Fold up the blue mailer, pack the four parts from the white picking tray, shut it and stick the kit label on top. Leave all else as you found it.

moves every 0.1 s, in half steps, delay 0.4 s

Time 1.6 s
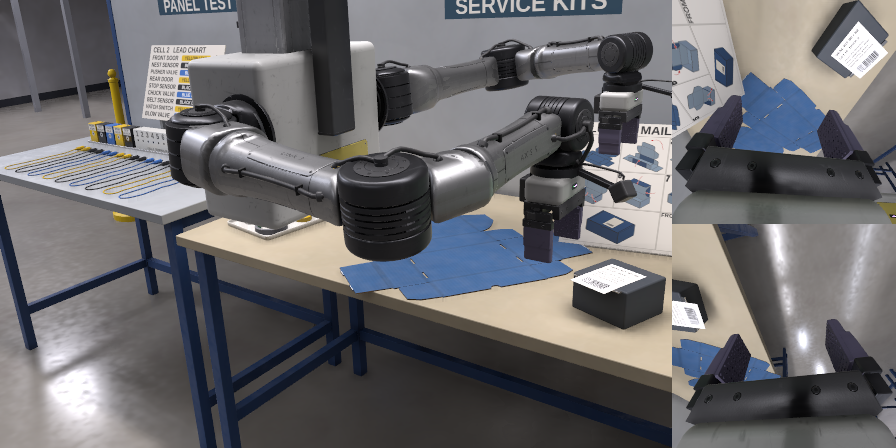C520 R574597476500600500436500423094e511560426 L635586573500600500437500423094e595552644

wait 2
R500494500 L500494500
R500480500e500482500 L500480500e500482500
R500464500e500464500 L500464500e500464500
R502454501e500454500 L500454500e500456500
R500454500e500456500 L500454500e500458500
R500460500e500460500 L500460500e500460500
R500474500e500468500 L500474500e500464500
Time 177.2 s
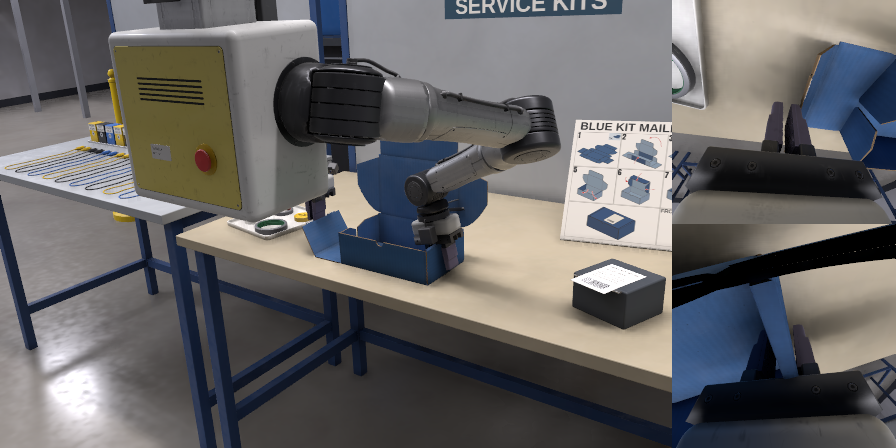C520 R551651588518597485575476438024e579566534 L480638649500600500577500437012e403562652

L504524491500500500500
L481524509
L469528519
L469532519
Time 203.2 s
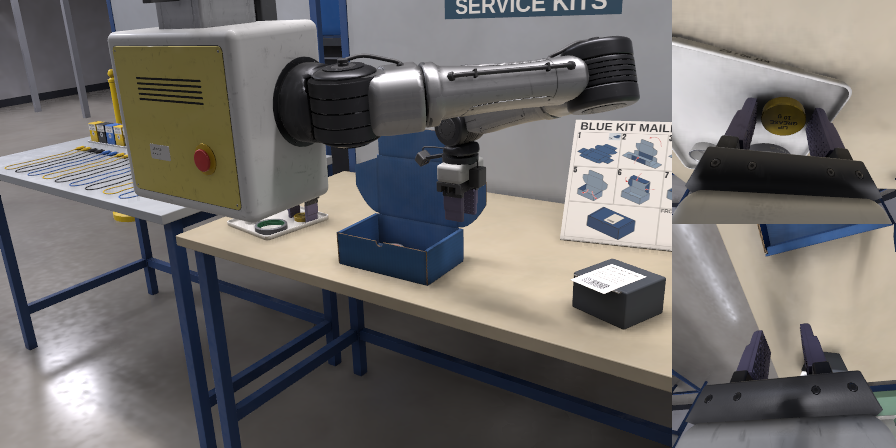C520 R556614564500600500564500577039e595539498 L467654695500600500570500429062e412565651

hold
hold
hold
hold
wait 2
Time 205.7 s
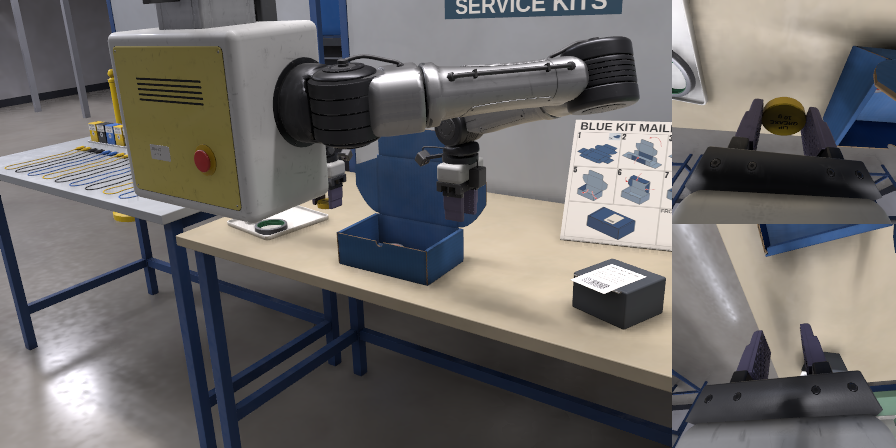C520 R556614564500600500564500577039e595539498 L488629643500600501571500430048e414550654

L553502436500494500500e566510479
L537502457
L518500480
hold
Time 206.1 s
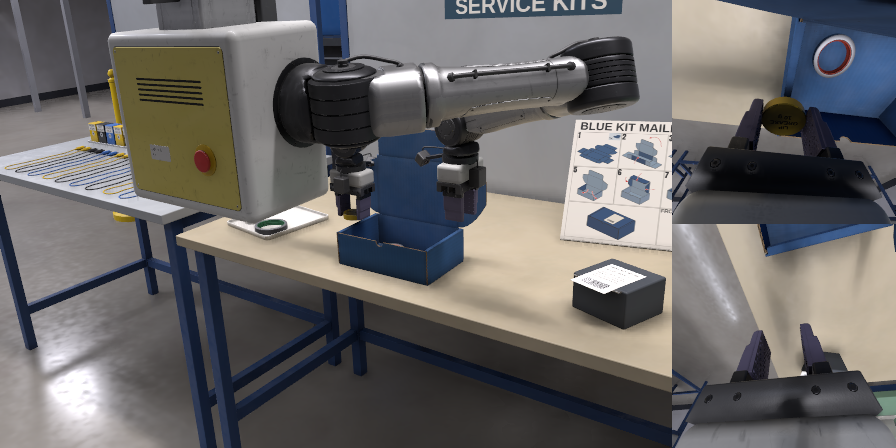C520 R556614564500600500564500577039e595539498 L505630622500600500575500434048e434554651

hold
hold
hold
hold
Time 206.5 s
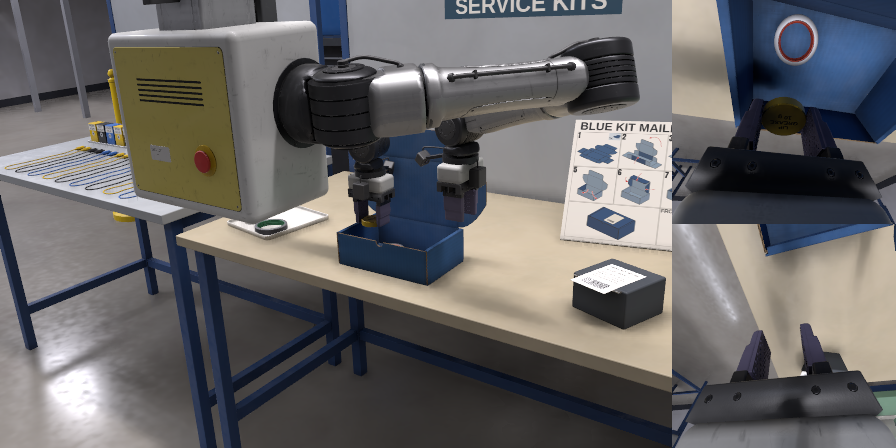C520 R556614564500600500564500577039e595540498 L513631612500600500577500436048e445556647

L498520499500498500500
L499544497
L499568497
L500580500
L498572499e508538486
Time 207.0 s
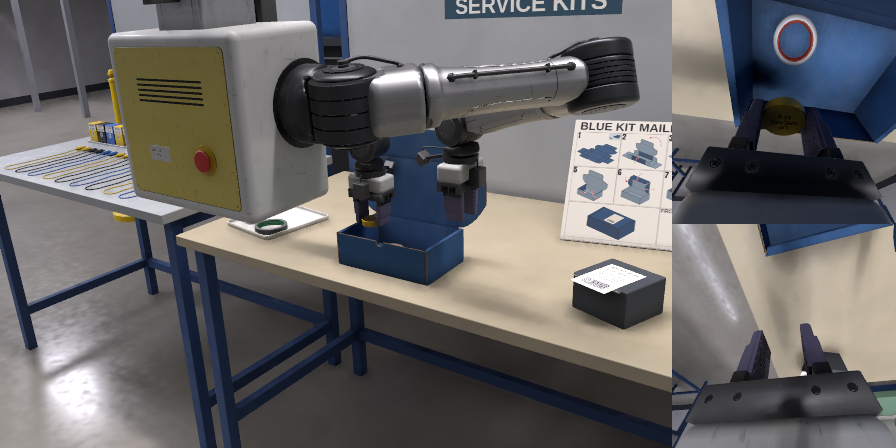C520 R556614564500600500564500577039e595540498 L513631612500600500577500436048e445556647

L500556500e508526488
L502538501
L500526500500500500510
L500514500500500500508
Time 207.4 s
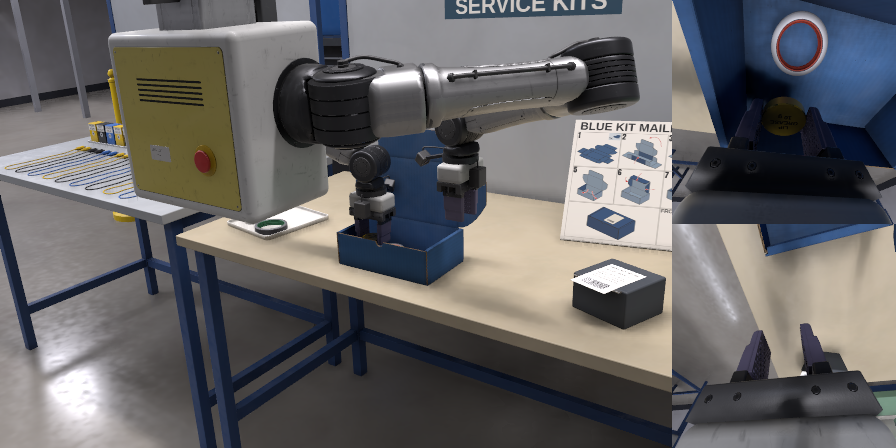C520 R556614564500600500564500577039e595540498 L513644612500600500578500437048e446564645

hold
hold
hold
hold
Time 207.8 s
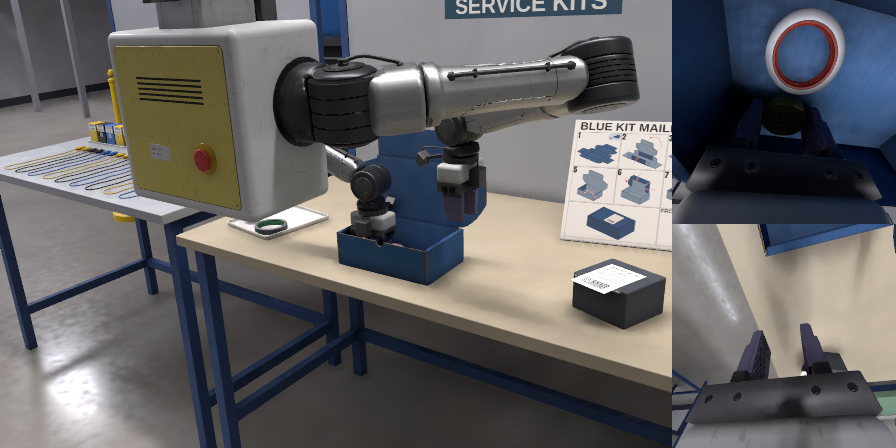C520 R556614564500600500564500577039e595539498 L513654612500600500578500437048e448569643

L500496500
L500472500
L500444500
L499416502
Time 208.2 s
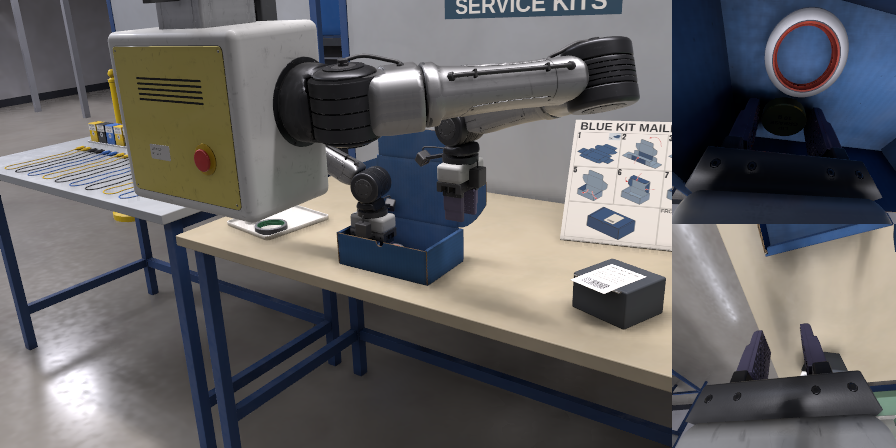C520 R556614564500600500564500577039e595539498 L513654612500600500578500437056e448570643

L496400505500498500500e486436522
L479406523500492500500
L455428546500484500500
L430462567500476500500
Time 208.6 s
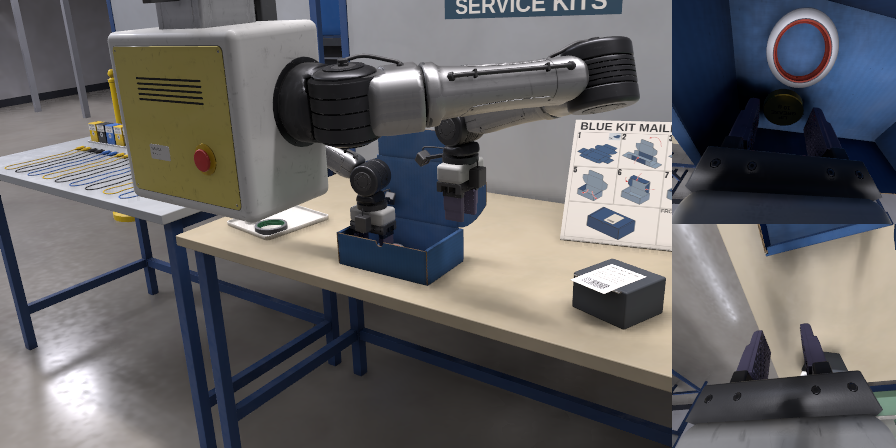C520 R556614564500600500564500577039e595539498 L513648612500600500577500437056e447567644

L417490583499470502500e396482526
L411502589497468501500e391486519
L411502589500468500500e389488512
L411502589500468500500e397488504
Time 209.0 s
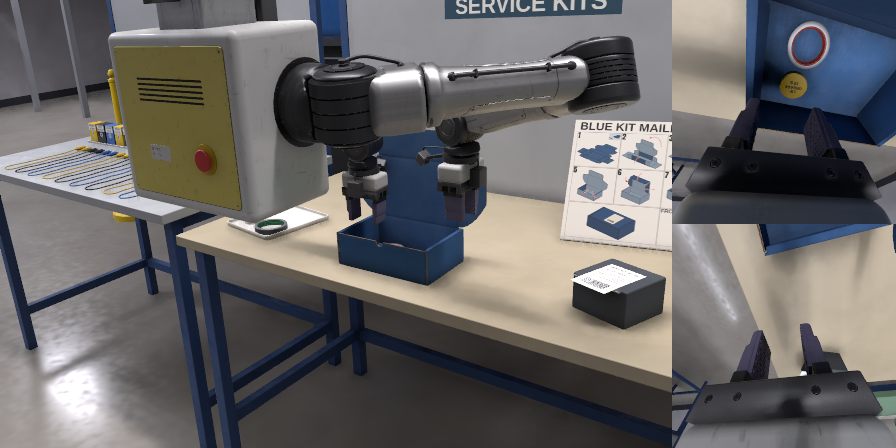C520 R556613564500600500564500577039e595539498 L508629617501600500581500442056e439554650

L411502589499468502500
L411502591500468500500
L411502589500468500500
L411502589500468500500
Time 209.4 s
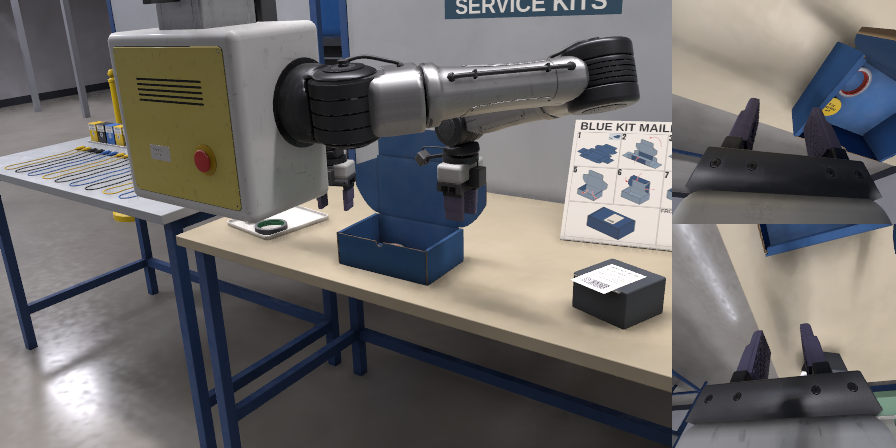C520 R556613564500600500564500577039e595539498 L490627636501600500593499462056e416551654

L413502590502468501500e432488485
L413502590502468501500
L414500588500470500500
L412508588499470502500
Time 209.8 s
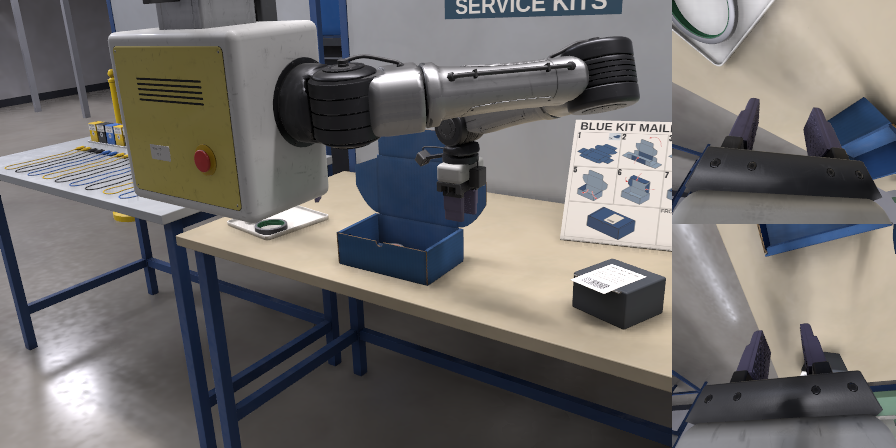C520 R556614564500600500564500577039e595539498 L470628655501600499599499486056e395550652

L415518587500472500500
L425540578502480501500e491508496
L436560563502490501500
L456556544
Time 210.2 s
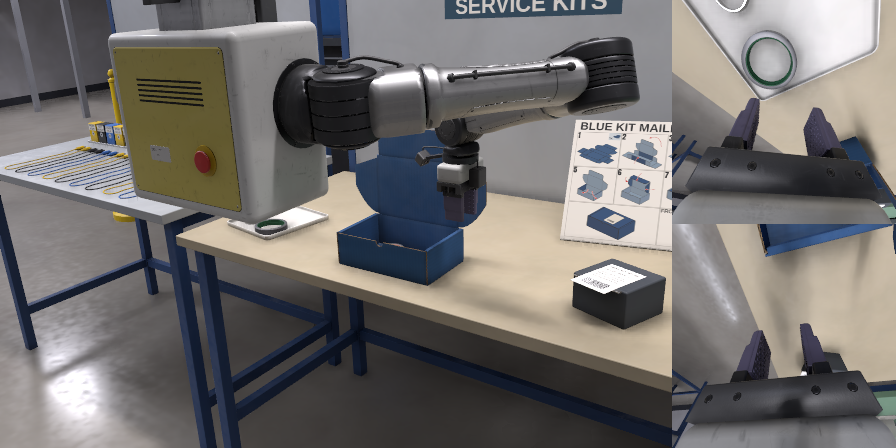C520 R556614564500600500564500577039e595540498 L451628675501600500600499510056e381549649

L472542527
L490522513
hold
L500500500500498500500
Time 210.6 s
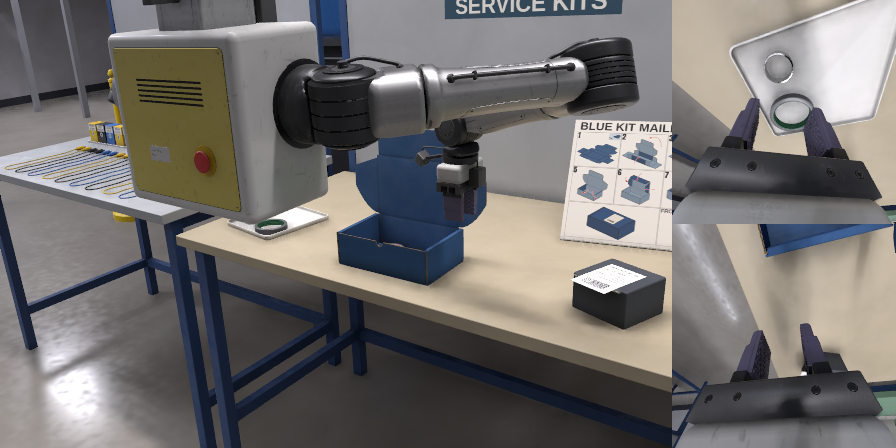C520 R556614564500600500564500577039e595540498 L434636692500600500597500525056e378551647

L500500500
hold
L502504501
L502518501
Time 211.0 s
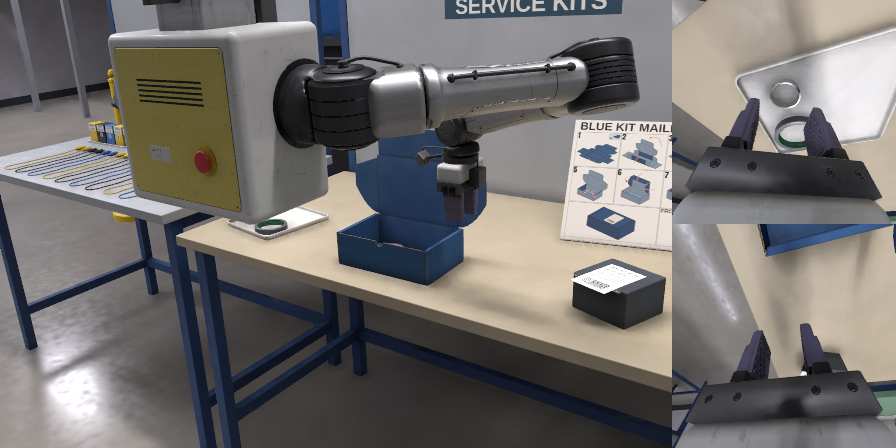C520 R556614564500600500564500577039e595540498 L431642696500600500597500525056e379554648

L502534501
L503542499
L504542502
L502536501
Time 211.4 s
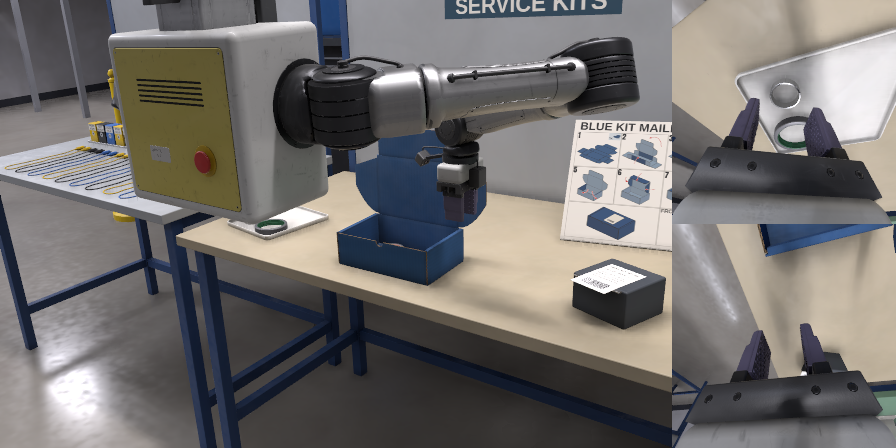C520 R556614564500600500564500577039e595540498 L431642696500600500597500526056e379554648

L500526500
L500512500
hold
L500500500
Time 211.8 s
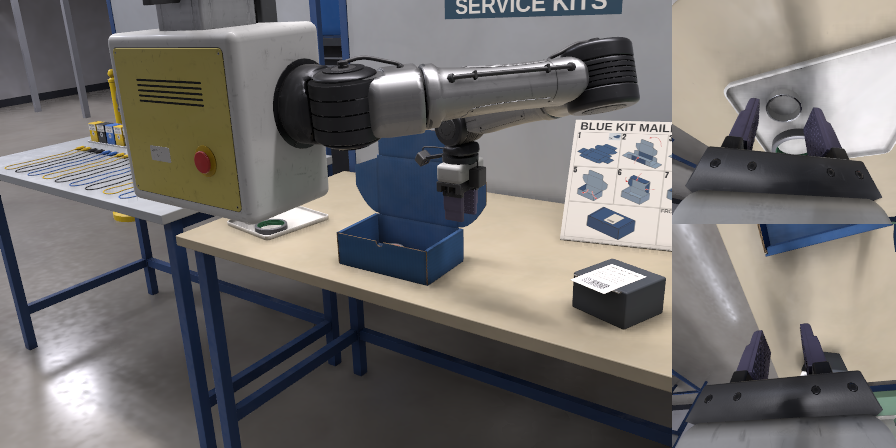C520 R556614564500600500564500577039e595540498 L431650696500600500597500526056e383559648

L500500500500500500480
hold
hold
hold
hold
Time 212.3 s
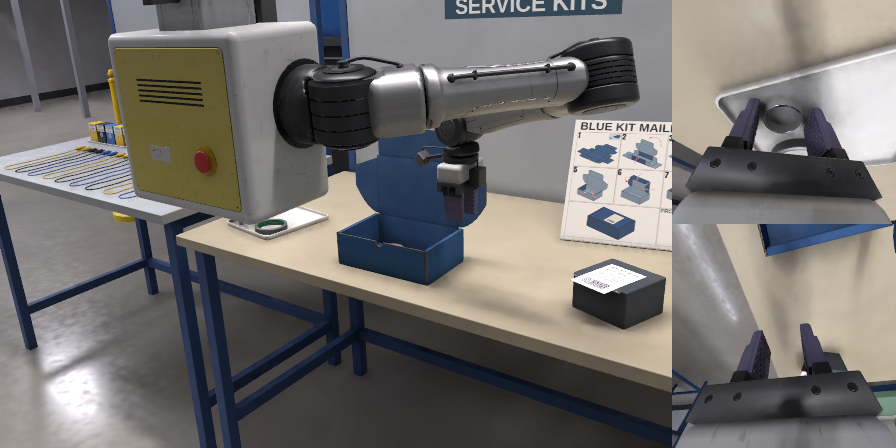C520 R556614564500600500564500577039e595540498 L431654696500600500597500526056e385561648

hold
hold
L500500500500500500493
L500500500500500500504
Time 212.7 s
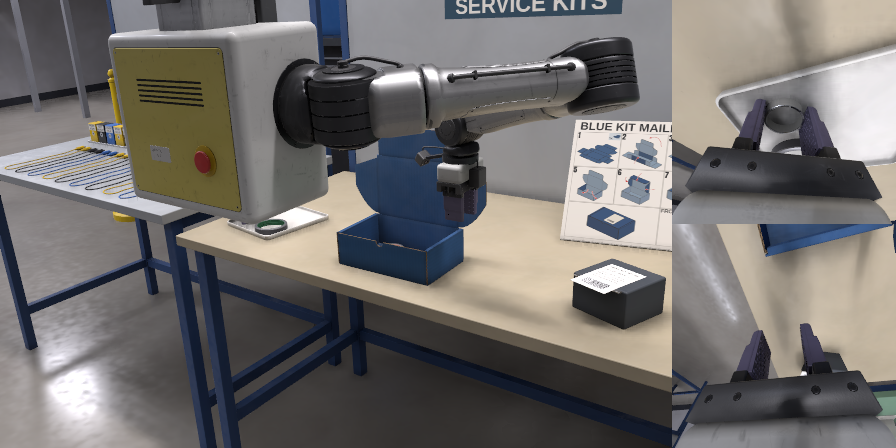C520 R556614564500600500564500577039e595540498 L431654696500600500597500526043e385561648

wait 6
L500476500
L500446500
L501418498500502500500e472454498
L509404491500504500500
L532414468500510500500
L554436443499516502500
L574466424499520502500
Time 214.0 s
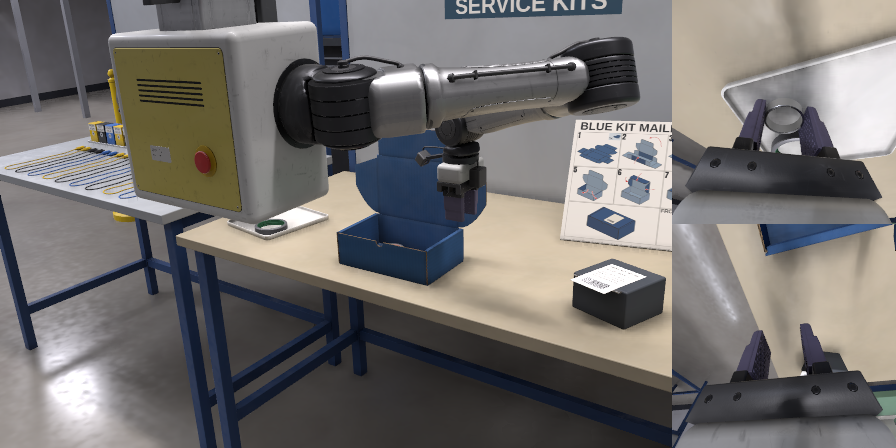C520 R556614564500600500564500577039e595540498 L431648696500600500597500526043e382558648

L583490417498522499500
L585502413498524499500e539498515
L585504413500524500500
L585500413500524500500
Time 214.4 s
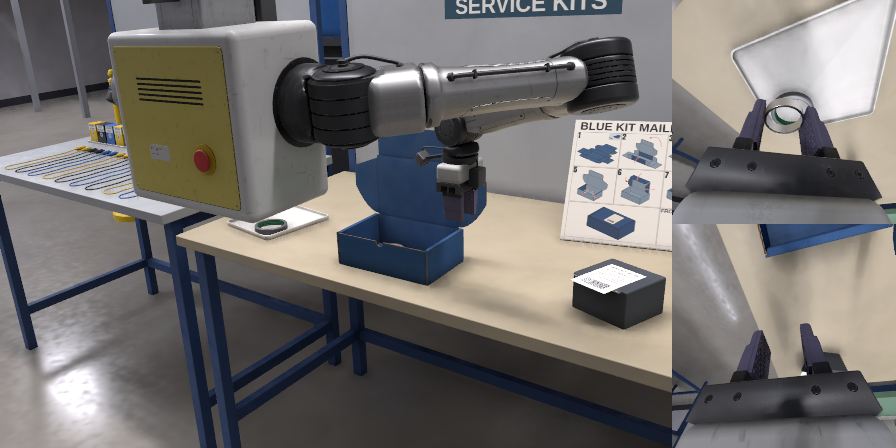C520 R556614564500600500564500577039e595539498 L437630690500600501598500519043e377549647

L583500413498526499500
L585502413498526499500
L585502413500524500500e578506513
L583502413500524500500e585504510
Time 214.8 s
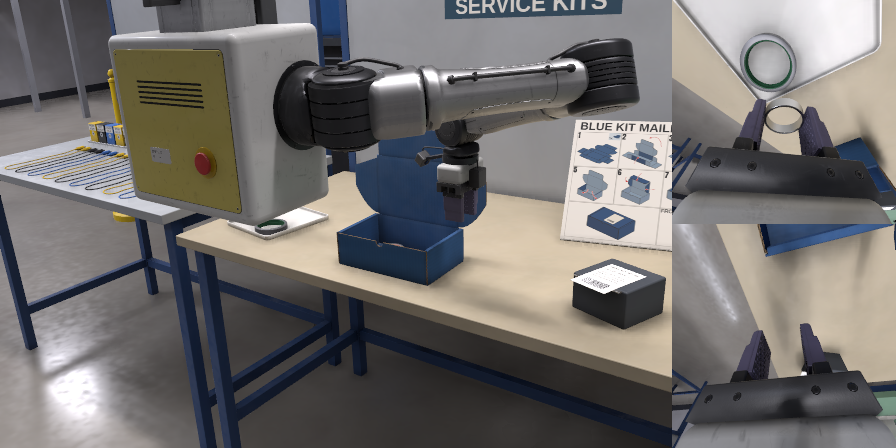C520 R556614564500600500564500577039e595540498 L456629671500600501600500501043e384549650

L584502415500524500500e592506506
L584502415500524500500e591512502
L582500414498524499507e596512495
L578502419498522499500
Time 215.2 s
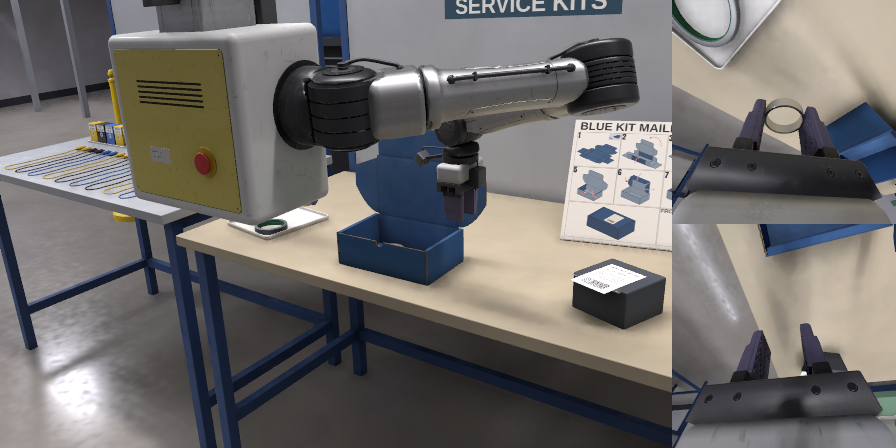C520 R556614564500600500564500577039e595540498 L474630652500600500598500482043e399551653

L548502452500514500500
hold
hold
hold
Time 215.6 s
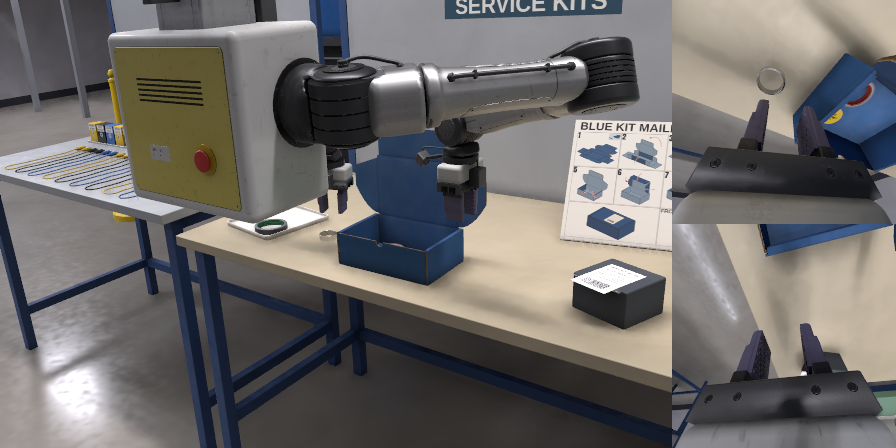C520 R556614564500600500564500577039e595539498 L493630633500600500593500465037e420553653

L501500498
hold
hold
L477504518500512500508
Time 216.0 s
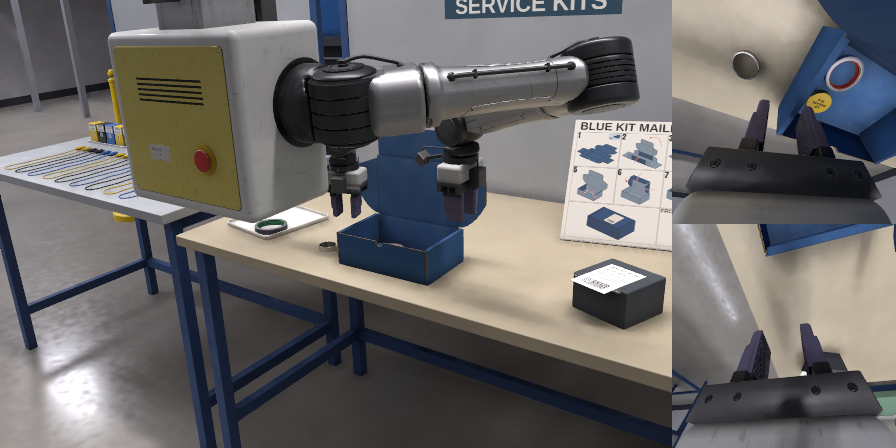C520 R556614564500600500564500577039e595539498 L499630627500600500591500459035e427554652

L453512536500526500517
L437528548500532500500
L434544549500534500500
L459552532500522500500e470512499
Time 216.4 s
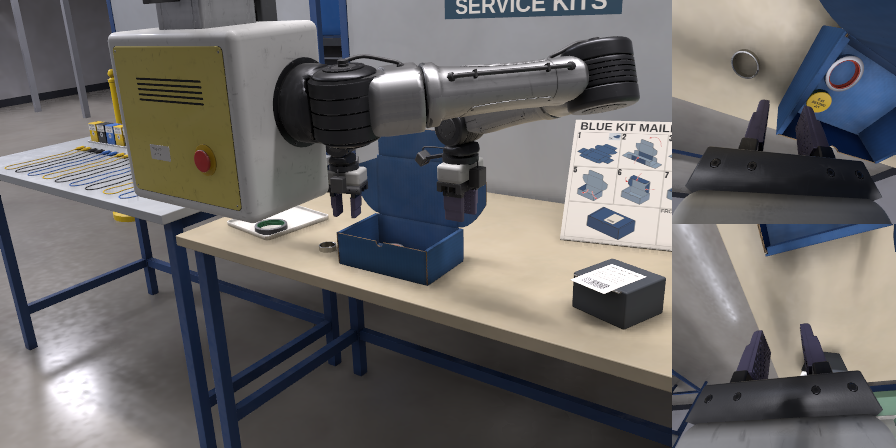C520 R556614564500600500564500577039e595539498 L499630626500600500591500459035e427554652

L487550509
L501530498
hold
hold
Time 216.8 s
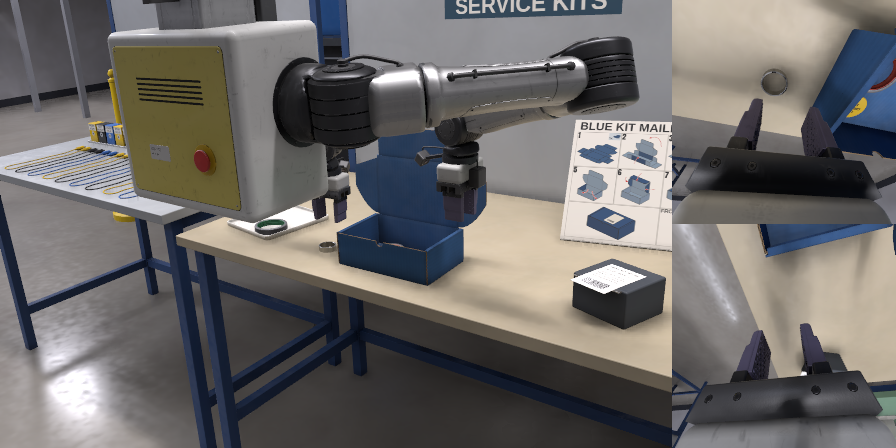C520 R556614564500600500564500577039e595539498 L487636636500600500580500440053e415555653

hold
L503516499
L503534499
L499544497
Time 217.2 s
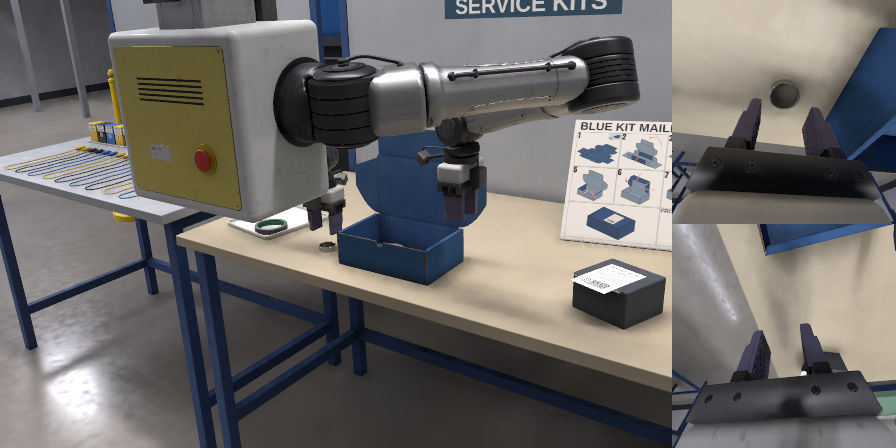C520 R556614564500600500564500577039e595539498 L485643637500600500578500437052e415558653

L498544499
L500536500
L502524501
L500512500
